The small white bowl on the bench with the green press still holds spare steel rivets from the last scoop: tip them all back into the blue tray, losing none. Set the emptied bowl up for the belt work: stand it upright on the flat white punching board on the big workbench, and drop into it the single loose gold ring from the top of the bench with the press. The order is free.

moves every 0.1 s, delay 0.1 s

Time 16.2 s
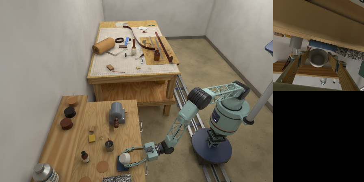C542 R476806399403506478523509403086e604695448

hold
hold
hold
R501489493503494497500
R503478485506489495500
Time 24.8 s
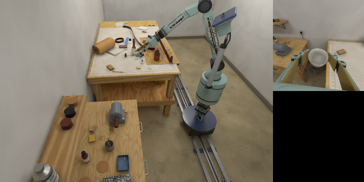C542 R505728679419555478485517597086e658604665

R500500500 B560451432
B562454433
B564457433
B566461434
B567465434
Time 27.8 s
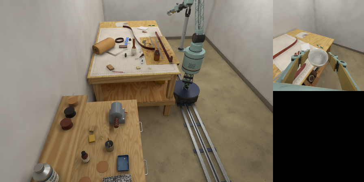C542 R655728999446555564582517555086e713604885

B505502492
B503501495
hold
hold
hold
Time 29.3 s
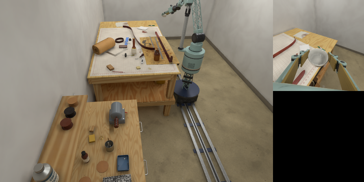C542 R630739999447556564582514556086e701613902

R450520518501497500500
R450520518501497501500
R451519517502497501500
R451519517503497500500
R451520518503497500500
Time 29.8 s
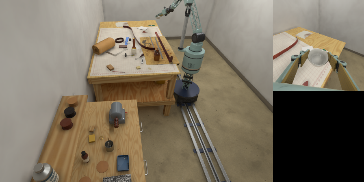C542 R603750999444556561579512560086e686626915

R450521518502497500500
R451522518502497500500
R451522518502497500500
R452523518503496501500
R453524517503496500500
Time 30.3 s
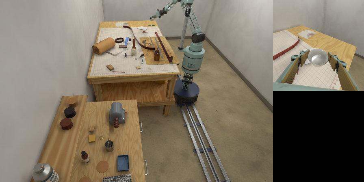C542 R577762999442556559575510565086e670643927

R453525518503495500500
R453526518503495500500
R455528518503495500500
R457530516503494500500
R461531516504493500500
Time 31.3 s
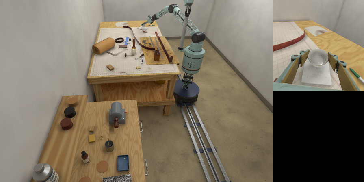C542 R538794999432555549559500581086e648688947

R498520502
R500516501
R500510500
hold
hold
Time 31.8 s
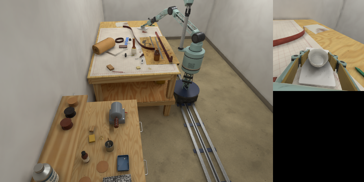C542 R537803999432554550559500581086e646696949

R500502500500500500529
hold
hold
hold
hold
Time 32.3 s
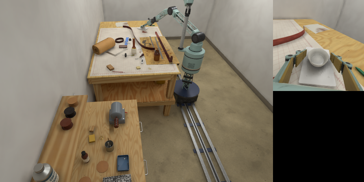C542 R537803999432554550559500581115e646696949

hold
R504494498
R509483496
R517469497501501500500
R523462502502503500500
R528458510503505500500
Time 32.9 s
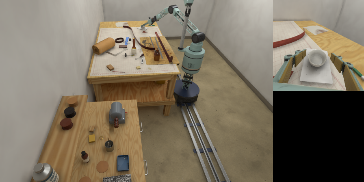C542 R541796999432553551560499580115e648689947

R531459517503507499500
R533462523504508499500
R534464525504509499500
R536467527503510499500
R538469528503511498500
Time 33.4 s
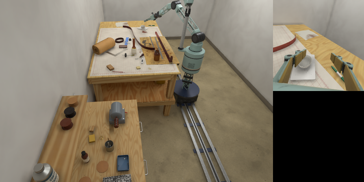C542 R558775999439549562569494572115e657673944

R541470528503512497460
R542472526502512497460
R543473525501512497460
R545474526500513497460
R546475525500513497460
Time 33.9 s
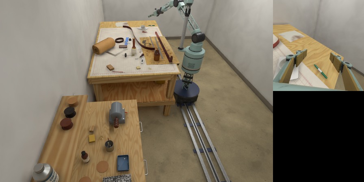C542 R580759999455549574581489557102e664665942

R546474523499513497462
R546475522499513497500
R547476520499513498500
R549476518498513498500
R550477514497513497500
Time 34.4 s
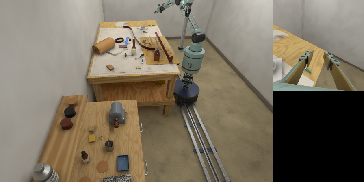C542 R605747999474552581591487538050e671659941

R551480509495514497500
R552482506494514498500
R552483501492513498500
R553484496490513499500
R552485490488513500500
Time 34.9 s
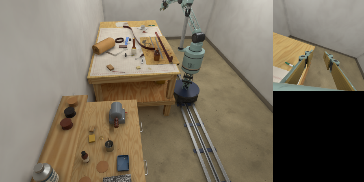C542 R633736999493560580597487518050e678653940

R549485483486512501500
R543485476484510502500
R534485472482507503500
R523487471483504504500
R514488473485502505500
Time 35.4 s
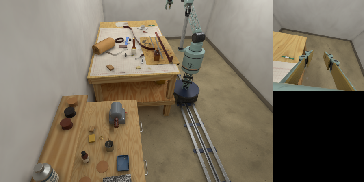C542 R657728999503578562600494503050e688648938

R507490480489501504500
R502496491
hold
R499502500
hold
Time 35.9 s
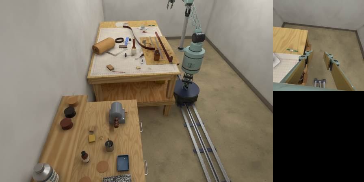C542 R661724999499586550600500502050e692646938

hold
B498499502
B495498504
B492497507
B490495509
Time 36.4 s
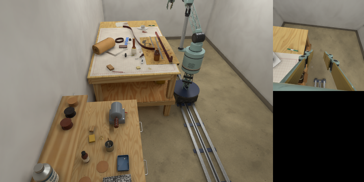C542 R660724999499587550600499502050e691647937

B488494511
B485494513
B483493515
B480491517
B477490519
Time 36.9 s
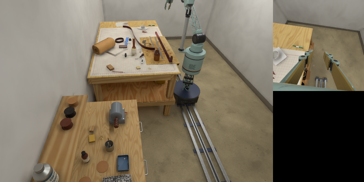C542 R647724999497587550600499507050e686647928

B475490522
B472490524
B469489525
B465488527
B462488529
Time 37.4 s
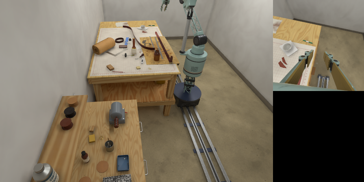C542 R625724999493587549599499515050e676647910

B459488531
B457488532
B454489534
B450490536
B447490537
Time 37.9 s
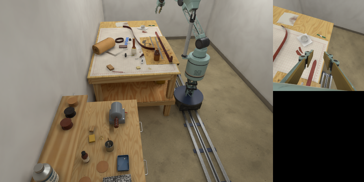C542 R596724999488587548597499526050e664647880

B444490538
B442492539
B439494541
B437495542
B434497543
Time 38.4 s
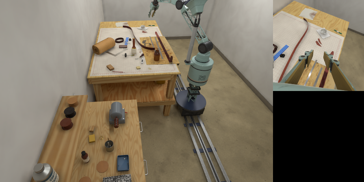C542 R561724972481587546592499540050e650647839

B431499544
B429501545
B428504545
B428507545
B427509546
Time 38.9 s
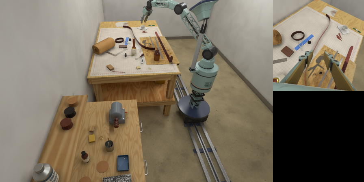C542 R527724904474587542584499554050e635647788

B425512547
B425515547
B425517547
B426519548
B427522548
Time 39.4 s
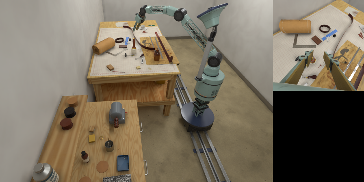C542 R496724825467587537573499568050e623647730

B428525547
B429528547
B431530547
B434531546
B436533546
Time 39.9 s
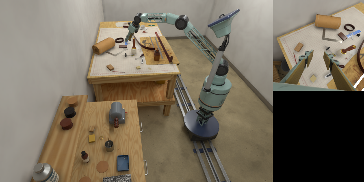C542 R472724740461587531560499580050e614647668

B438535545
B441536545
B444536544
B447537543
B450538541
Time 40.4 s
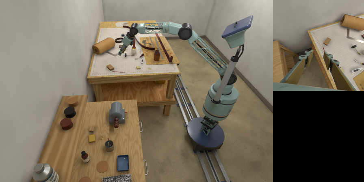C542 R457724656456587524546499589050e610647610

B453537540
B456537539
B460537538
B463536536
B466535535
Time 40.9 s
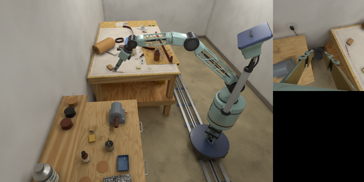C542 R451724582453587517532499595050e608647559

B469534534
B471532532
B474531530
B477529528
B479527526
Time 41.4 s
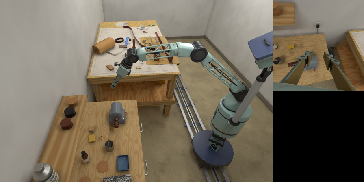C542 R450724522451586511520499598050e609647518

B482525524
B484524523
B485521521
B487519519
B490517516
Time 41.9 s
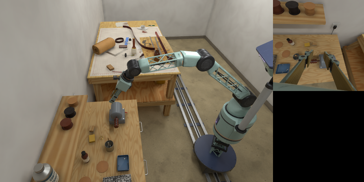C542 R452724479450587507511499599050e611647490

B491515514
B492512512
B494510510
B496508508
B497506506
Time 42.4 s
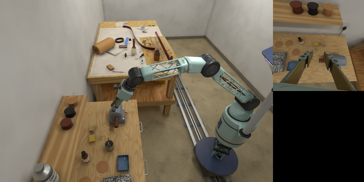C542 R454724455450586504506499600050e612647474

B498504504
hold
hold
hold
hold
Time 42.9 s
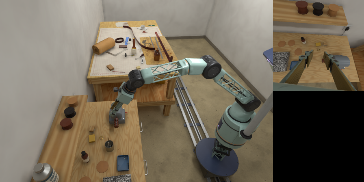C542 R455724450450587503504499600050e613647471

hold
R495515501
R490532502500501500500
R485547502
R485550502500502501500
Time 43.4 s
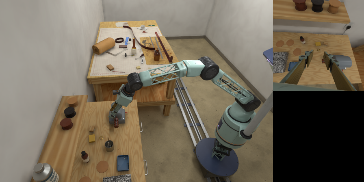C542 R452733451450587503505499600050e610649471

R484550503
R483553503500501502500
R482554503500501502500
R482552502499502502500
R481552502
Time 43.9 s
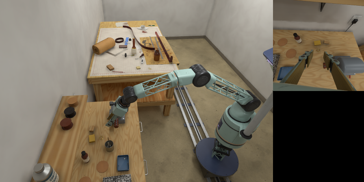C542 R443761452449586504508500600050e601663470

R480551502
R480549502
R480548502
R481543502
R483537502
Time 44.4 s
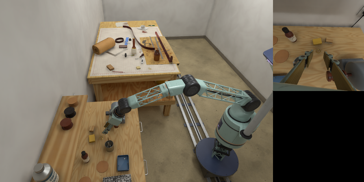C542 R433787453450586504509500600050e589684470

R486529502
R489523501
R494514500
hold
R500499500
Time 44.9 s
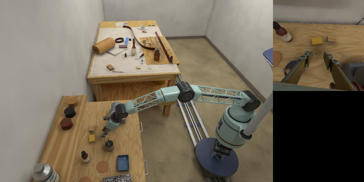C542 R427800454449586504509500600050e583699470

hold
R499502501
R493510501
R487519501
R485525501501501500500
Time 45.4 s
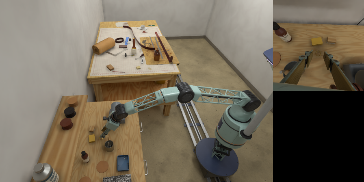C542 R425802454449586504509500600050e583701470

R487521501
R488518501
R489517502
R492513501
R495511500
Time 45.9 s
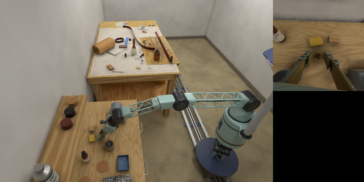C542 R419812455449586506510499600050e578721470

R497506499
hold
hold
hold
R499503500500500500490
R499503500500500500490
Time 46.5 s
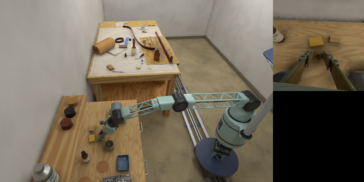C542 R418814455449586505510500600050e577725470

R499503500500500500490
hold
R500503500500500500480
hold
hold
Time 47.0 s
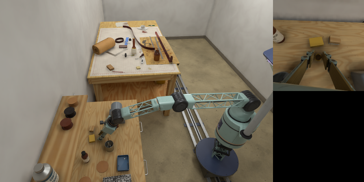C542 R418814455448586505510500600035e577725470

hold
R503497500
R508486500
R515471499
R520460499
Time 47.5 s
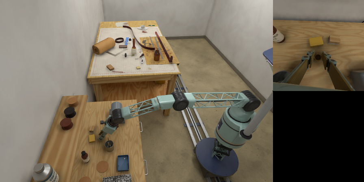C542 R419812455448585505510500600035e578719470

R520455500
R516453501
R513451503500503498500
R511450506500507498500
R511451508500510498500
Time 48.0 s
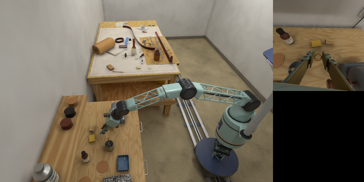C542 R428788455447585505511500599035e586691470

R512451510501510498500
R513452512501510498500
R513453514500510498500
R515454516500509499500
R516454518500509499500
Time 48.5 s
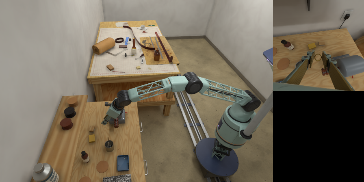C542 R435762460450586514527501596035e592677470

R517456519501508499500
R517460519501507498500
R517465518500507498500
R515471517500506499500
R510480513501504499500
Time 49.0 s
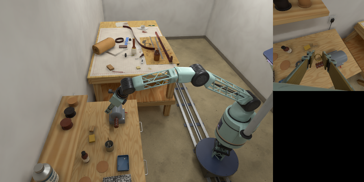C542 R444740469453586520540501592035e600663473

R505491506
hold
hold
hold
B500499500
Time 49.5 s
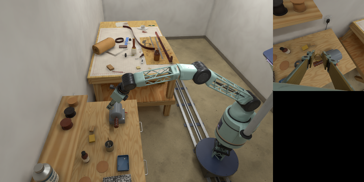C542 R447735473455586522543500590035e602660474

B501497499
B503495498
B505492497
B506488496
B508485495
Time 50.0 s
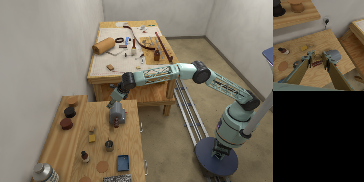C542 R447735476455586522544500590035e602660476

R500500501499500500500 B510483494
B511481494
B512478493
B514475492
R500500500 B516472490
